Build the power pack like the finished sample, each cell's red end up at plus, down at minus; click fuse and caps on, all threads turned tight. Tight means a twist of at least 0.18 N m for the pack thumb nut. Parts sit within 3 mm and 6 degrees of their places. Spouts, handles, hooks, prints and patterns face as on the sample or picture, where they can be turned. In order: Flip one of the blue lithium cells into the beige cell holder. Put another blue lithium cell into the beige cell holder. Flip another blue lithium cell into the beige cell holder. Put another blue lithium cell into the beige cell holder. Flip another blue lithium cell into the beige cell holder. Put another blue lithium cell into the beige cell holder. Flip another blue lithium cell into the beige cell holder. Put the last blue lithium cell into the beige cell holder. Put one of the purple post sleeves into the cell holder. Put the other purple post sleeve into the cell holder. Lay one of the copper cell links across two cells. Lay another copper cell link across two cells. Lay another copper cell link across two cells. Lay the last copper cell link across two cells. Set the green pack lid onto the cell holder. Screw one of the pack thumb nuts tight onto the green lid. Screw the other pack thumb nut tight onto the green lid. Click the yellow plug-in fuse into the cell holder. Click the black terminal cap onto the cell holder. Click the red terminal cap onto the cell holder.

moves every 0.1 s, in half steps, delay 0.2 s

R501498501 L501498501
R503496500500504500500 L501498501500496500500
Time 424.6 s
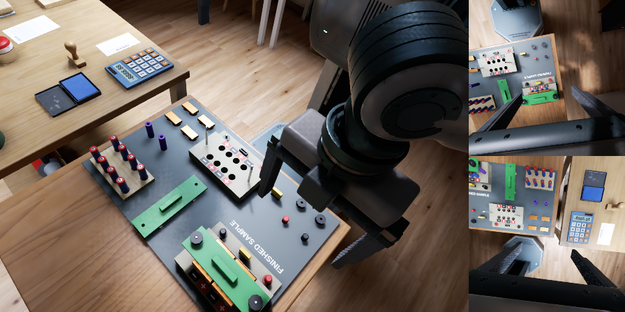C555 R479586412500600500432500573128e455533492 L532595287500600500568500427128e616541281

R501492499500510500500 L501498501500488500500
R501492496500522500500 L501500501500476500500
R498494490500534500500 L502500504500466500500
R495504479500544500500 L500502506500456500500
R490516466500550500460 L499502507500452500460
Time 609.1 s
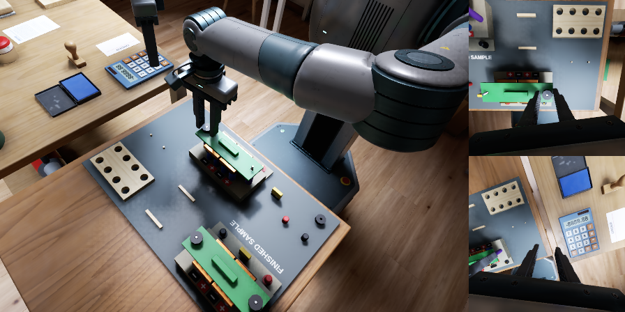C555 R457619408500600500469500595042e451549493 L495639367500600500409500541033e557553311

L501496501500350500500
L503496500500390500500
L503498500500434500500
L503498500
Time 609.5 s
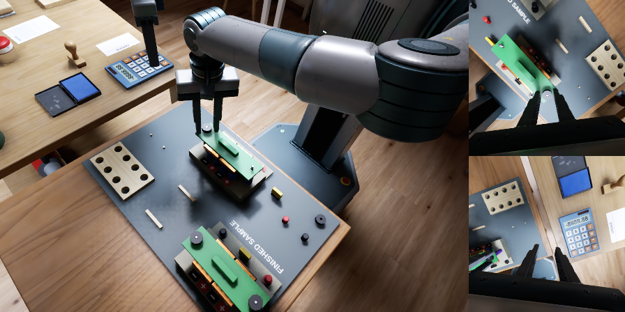C555 R457619408500600500469500595042e451549493 L494639367500600500406500465033e557550312

hold
hold
hold
L503498500500500500467
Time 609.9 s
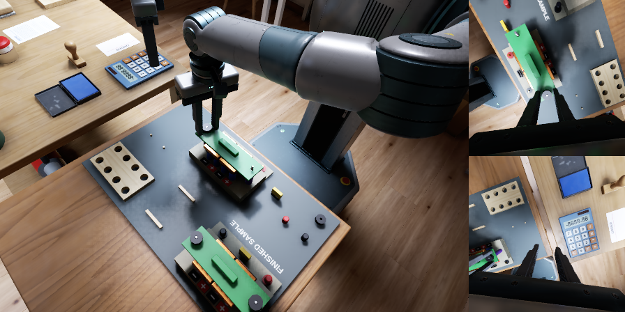C555 R457619408500600500469500595042e451549493 L495639367500600500412500453033e557549313

hold
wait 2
L503498500500508500500
L503498500500546500500
L503498500500592500500e497514497
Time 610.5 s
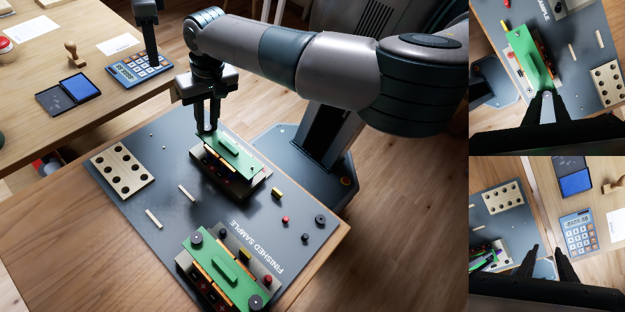C555 R457619408500600500469500595042e451549493 L494639367500600500412500453025e556549313

L503498500500628500500
L503498500500648500500
L503498500500654500500
L503498500500656500500
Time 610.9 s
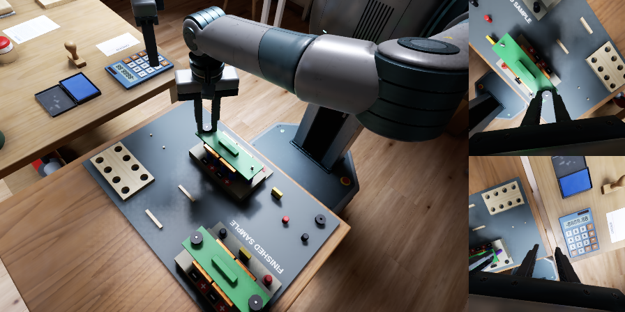C555 R457619408500600500469500595042e451548492 L494639367500600500400500497025e556551312

L503498500500656500500
L503498500500656500500
L503498500500658500500
L504498498500658500500e499516499
